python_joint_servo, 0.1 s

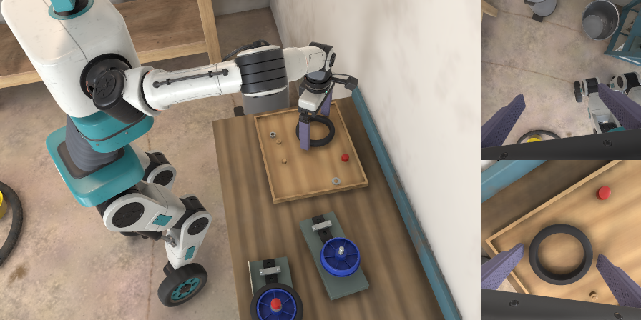R joints -64 135 34 89 -67 55 -87, 494 -350 31, 0 0 -100, -91 -42 0, 128. L joints -7 120 25 126 -57 85 -137, 319 315 253, 0 0 -100, 0 -100 0, 128. Torso joints 324. Base. Camera -67 -951 994, 27 53 -80, 81 -57 -10
right.servo_j([-1.120, 2.364, 0.595, 1.550, -1.171, 0.967, -1.520])
right.gripper.move(0.128)
left.servo_j([-0.118, 2.089, 0.428, 2.196, -0.991, 1.485, -2.397])
left.gripper.move(0.128)
torso.move(0.324)
base.move(0.000, 0.000, 0.000)

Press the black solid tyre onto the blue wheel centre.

right.servo_j([-1.136, 2.368, 0.592, 1.547, -1.176, 0.950, -1.517])
